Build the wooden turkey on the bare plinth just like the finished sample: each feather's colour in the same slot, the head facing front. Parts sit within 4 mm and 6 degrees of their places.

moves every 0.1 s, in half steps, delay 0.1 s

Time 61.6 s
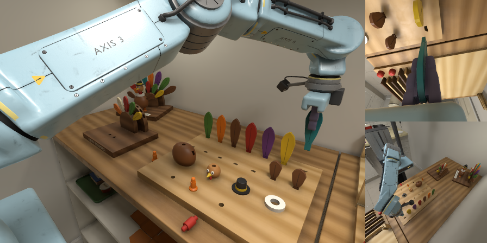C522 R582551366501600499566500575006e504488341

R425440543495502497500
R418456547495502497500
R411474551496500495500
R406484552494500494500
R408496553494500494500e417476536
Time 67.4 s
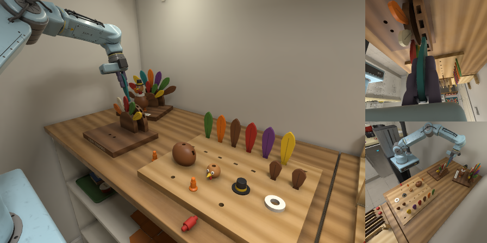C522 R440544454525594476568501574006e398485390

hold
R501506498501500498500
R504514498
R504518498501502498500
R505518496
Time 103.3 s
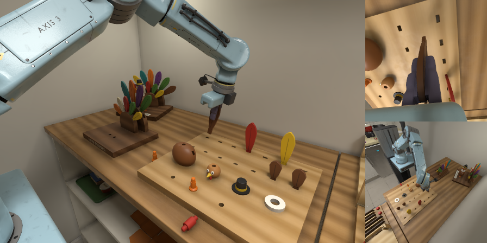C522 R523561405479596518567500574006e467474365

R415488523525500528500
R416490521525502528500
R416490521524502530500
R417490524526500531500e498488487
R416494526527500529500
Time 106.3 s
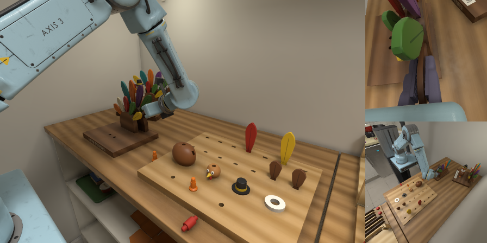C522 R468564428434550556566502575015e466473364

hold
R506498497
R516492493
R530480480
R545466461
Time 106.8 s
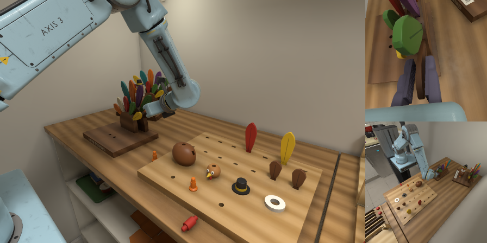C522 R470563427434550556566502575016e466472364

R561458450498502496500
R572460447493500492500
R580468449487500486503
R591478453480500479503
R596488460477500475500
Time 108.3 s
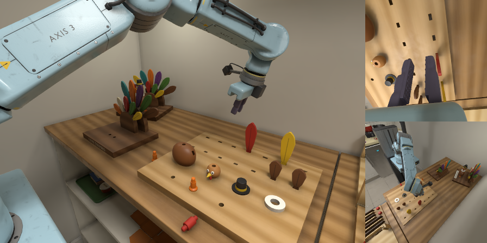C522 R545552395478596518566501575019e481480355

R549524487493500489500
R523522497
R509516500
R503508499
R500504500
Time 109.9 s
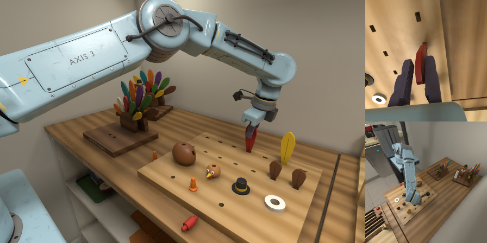C522 R554572392484598513567500575019e489495357

R500506500
hold
hold
R500500500499500502481
hold
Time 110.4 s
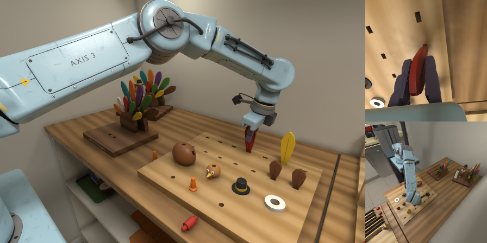C522 R554574392484598513567500575019e489496357

hold
hold
hold
hold
hold
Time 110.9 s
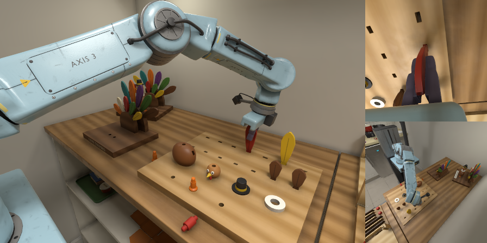C522 R554574392484598513567501575006e490497357

hold
R500486500
R500470500
R495448501499500497500
R485438505497500494500e467456513
R461444519490500490500e444446530
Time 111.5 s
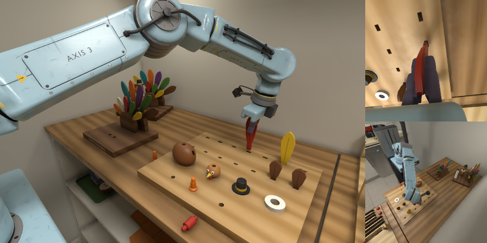C522 R553566392485598513567500575006e488493357

R435460534486500485500e421438545
R419478541483500481500
R412488545481500480500
R415494544483500481500
R425498538486502485500
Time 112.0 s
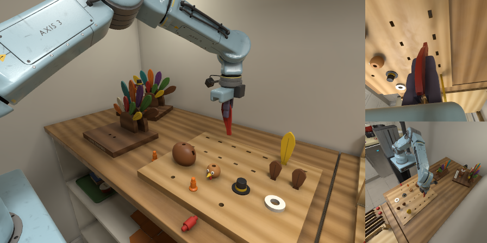C522 R534558402501600499566500575006e466478368

R446500527492502491500
R470500517496500495500
R487500506
hold
hold
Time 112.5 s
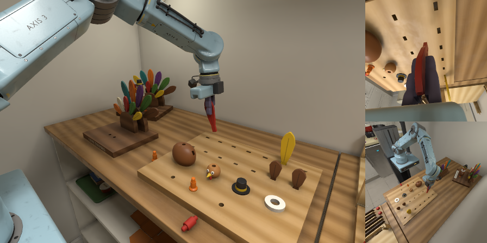C522 R523558407508599493567500574006e453474375

hold
hold
B500508500
B499522500
B499537500
B500547500
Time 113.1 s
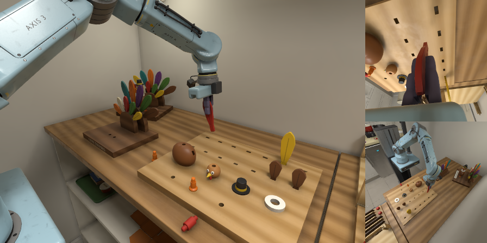C522 R520558409507599493567500574006e450474377

B500552499
B500553499
B500548500
B500537500
B499523500
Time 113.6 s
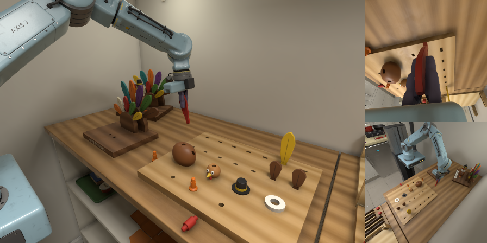C522 R499558428508599493567500574006e429474395

B499508500
hold
hold
hold
hold
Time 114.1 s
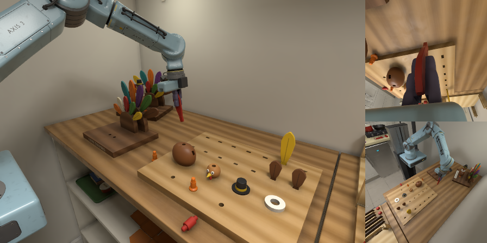C522 R495558431508599493567500574006e425474399

hold
hold
R492494509
R482488524
R468476544
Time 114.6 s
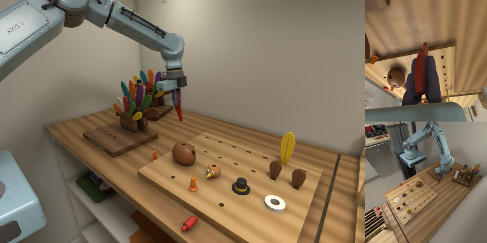C522 R494557433508599493567500574006e424474399

R455468559498500499500
R443462569498500496500
R436462572496500495500
R431466569496500495500
R424472565496500495500
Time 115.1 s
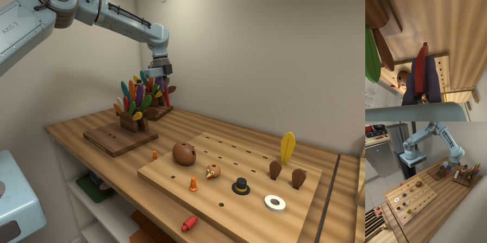C522 R480548450510599490567500574006e414475404

R419478557494500494500
R413482552493500492500
R411492544491500488500
R408500537489500487500
R407512530486500485500
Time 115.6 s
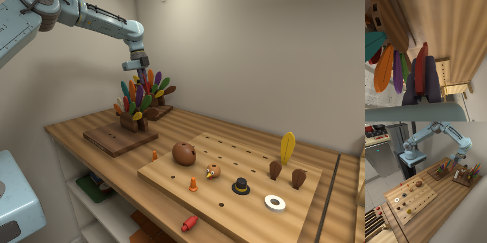C522 R456543464519597484567500574006e398476409

R407520523481500480500
R412528517479500476500
R421536510475502474500
R435538505475502472500
R448538503476500473500
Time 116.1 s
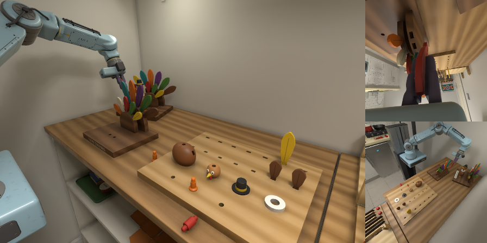C522 R432550469538586465567500574006e377485416

R461536501477500475500
R473534499477500475500
R485528494483500481500
R493520492490500490500
R501514489494502494500
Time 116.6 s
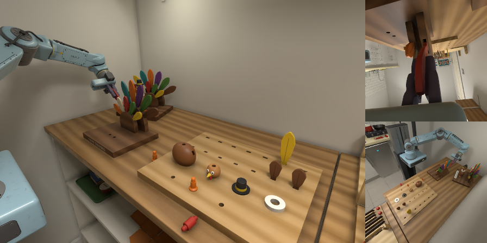C522 R424559468554568451567500574006e365501420

R504508493
R502504497500500500500
hold
hold
hold
R506502494
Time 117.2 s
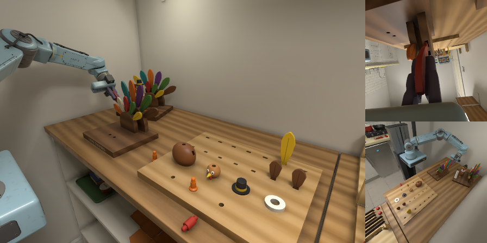C522 R425560467555566450568500574006e364503421

R510506490
R513510489
R512510491
R514512487498502499500
R517512487
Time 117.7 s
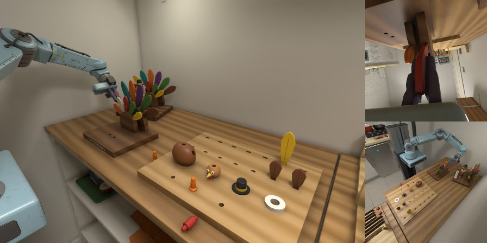C522 R427562465555566450568500574006e364503421

R515510490499502502500
R508506493
R504502498
hold
hold
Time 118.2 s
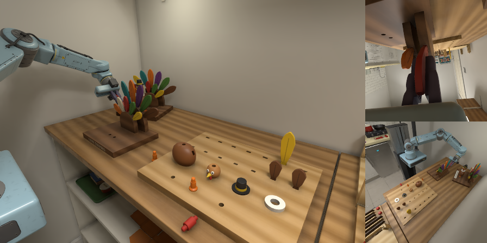C522 R430564463555566449568501573006e365503421

R504502498500500500510
hold
hold
hold
R494494506
R489484515
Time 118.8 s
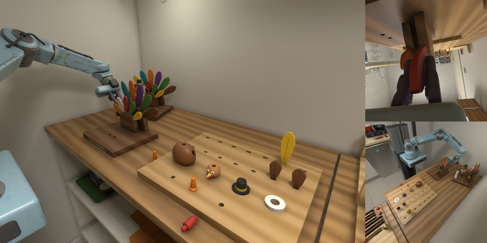C522 R431564462555566449568501573016e365503421

R478470527
R464452539
R466440536
R486432520502500501500
R517424498506500506503
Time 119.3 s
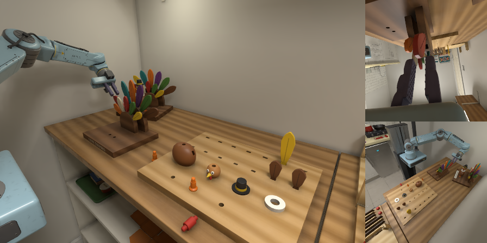C522 R424554470554566449568501573016e367503421

R546422480510500510500
R568428465513500514500
R578446457513500514500
R585462452513500514500
R591476449513500514500e543446474
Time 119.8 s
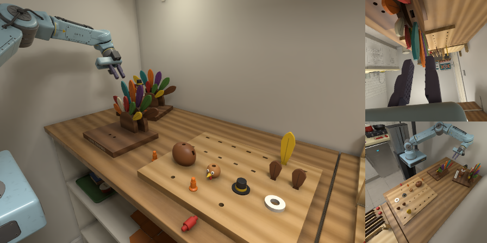C522 R437535464547576455568501573019e374485415

R592492447513500514500
R591508449513498514500
R594520448514498512500
R589530449514500512500
R585538452513500514500
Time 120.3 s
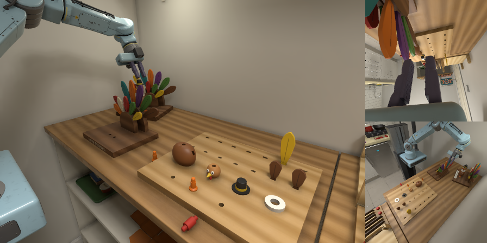C522 R462534450537586466568500574019e388473409

R584546454513498514500
R584550454513498514500
R584550454514500515500
R582544453513500514500
R582536453510498510500
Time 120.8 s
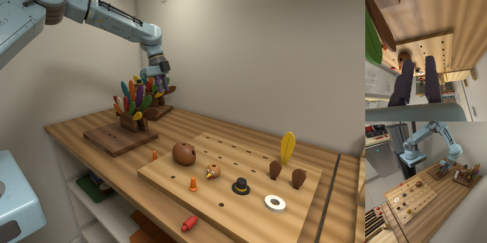C522 R486547437524594477567501574019e409472404

R566522464508498507500
R547510474
R526502487
R507500495
hold
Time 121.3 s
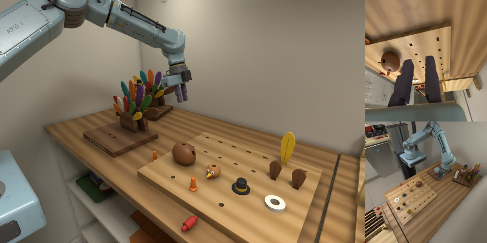C522 R501553428519597483567500574019e424475400

hold
hold
B500496500
B500487500
B501474500
B501461500
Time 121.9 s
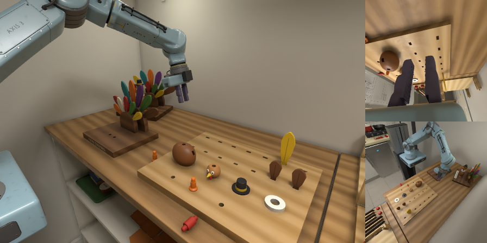C522 R503553426519597483567500575019e425475398

B500452500
B500444500
B500442500
B501443500
B501447500
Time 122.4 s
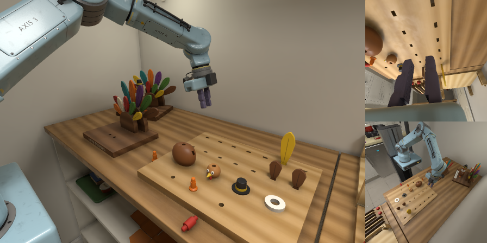C522 R524553408519597483567500574019e446475381

B500454500
B500464500
B500475500
B500489500
hold
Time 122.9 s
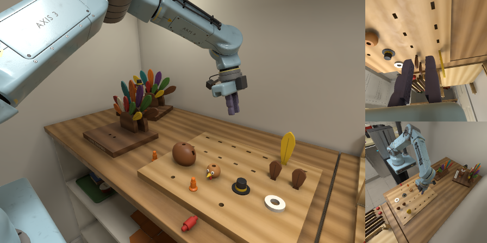C522 R540553394519597483567500574019e463475366

hold
R513496494502500501500 B500499500
R530492483502500504500
R554490471505500507500
R569490463510500510500
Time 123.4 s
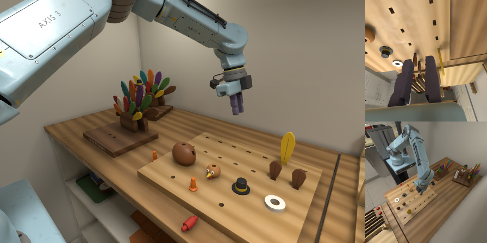C522 R545552391518597484567500574019e466475364

R584494454514500512500
R590502450514498515500
R586512455514498515500
R580520456513500514500
R556526470508500509500
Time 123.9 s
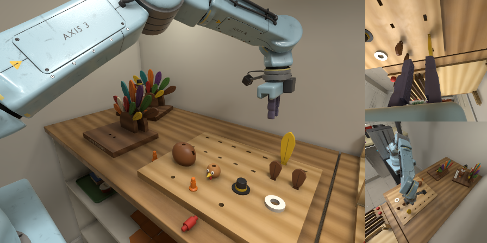C522 R566551379505600495566500575019e489483351

R530530485504498505500
R509524496503498502500
R504514498
R500506500
hold
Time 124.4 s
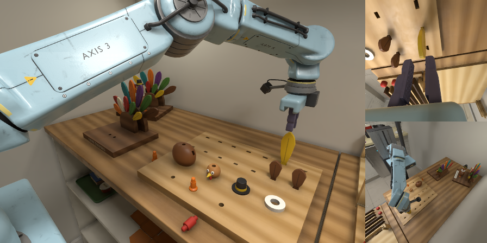C522 R575558375500600500566500575019e499492346

hold
hold
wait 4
R500514500500502500500
R500530500
R500548500
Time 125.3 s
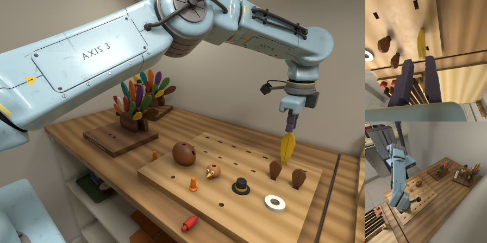C522 R575559375500600500566500575019e499492346

R497558498
R496554495
R496544495
R498528496
R498516499
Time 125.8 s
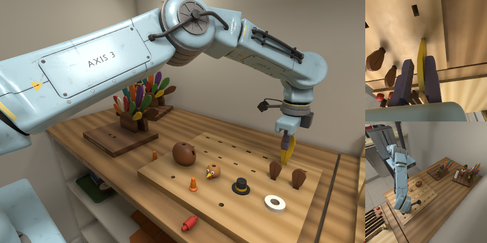C522 R574572374500600500566500575019e500496348

hold
R500502500
R500500500500500500481
hold
hold
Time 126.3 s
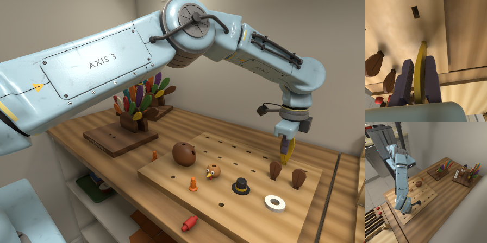C522 R574574374500600500567500575019e500497348

hold
hold
hold
hold
hold
R500486500
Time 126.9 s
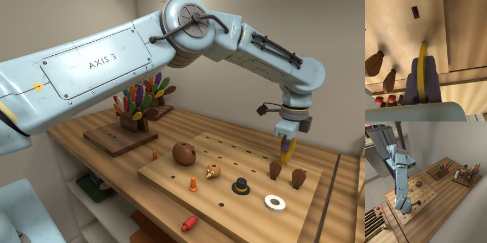C522 R574574374500600500567500575006e500497348

R500472500
R492454502
R481444510498500499500
R458444522494500494500
R435452534492502491500
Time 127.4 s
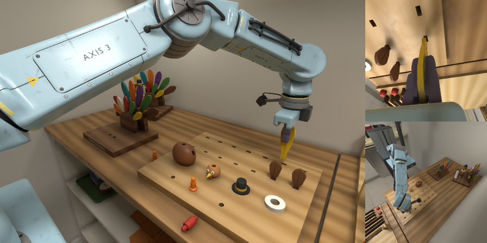C522 R572567375500600500567500575006e497491348

R420456544490500490500
R419462546488500489500
R416466546488500489500
R416470546490500490500
R416472546490500490500
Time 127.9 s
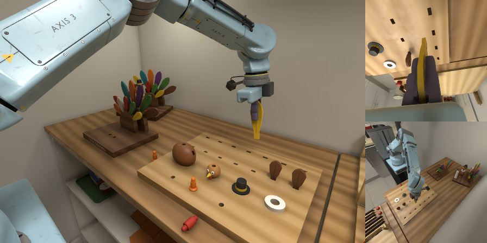C522 R551554386511599490567500575006e475476358

R415476548488502489500
R414482550488502489500
R414486550490500490500
R420492544492500491500
R427496539492500491500e430506527
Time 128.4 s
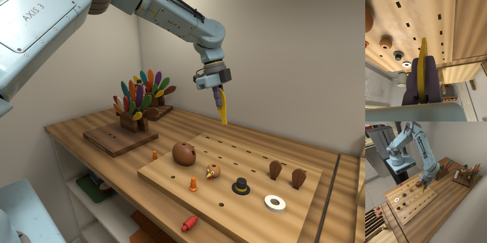C522 R528548400521596481567500574006e452470367

R448500530
R469502519
R487500506500500500500
hold
hold
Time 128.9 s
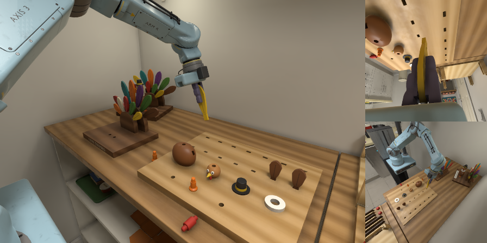C522 R515547406526594477567500574006e441471371

hold
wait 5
B500503500
B500513500
B500528500
B500542500
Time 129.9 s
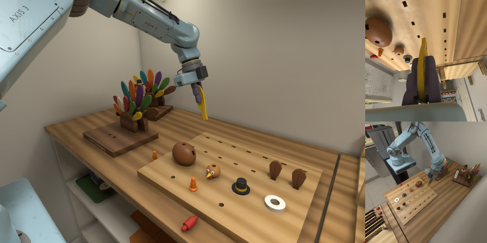C522 R514547407525594477567500574006e440471372

B499551500
B499553500
B500550500
B500541500
B500530500
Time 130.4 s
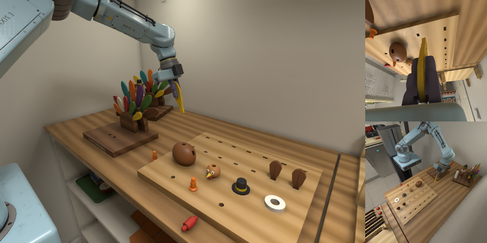C522 R494547425526594477567500574006e420471389

B500514500
hold
hold
hold
hold
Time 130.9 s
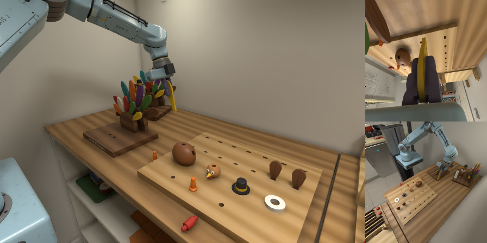C522 R488547430526594477567500574006e414471394

hold
R489498507
R472494516
R449486529498500496500
R434476539496500495500
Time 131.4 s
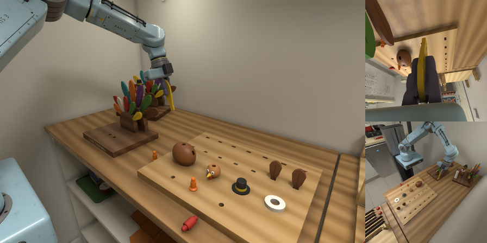C522 R485547432526594477567500574006e412471395

R423466546494500494500
R423458546492502493500
R423450546493500492500
R424444544493500492500
R428440542493502492500
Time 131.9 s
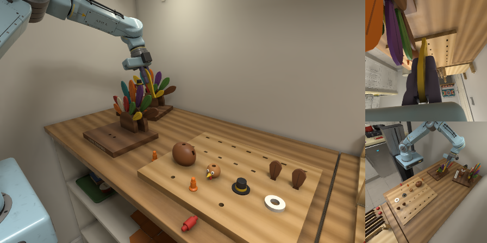C522 R465536444532591472567500574006e398471396

R430442543492500493500
R425444547491500492500
R425454547492500491500
R420472551493500492500
R415492553492500493500
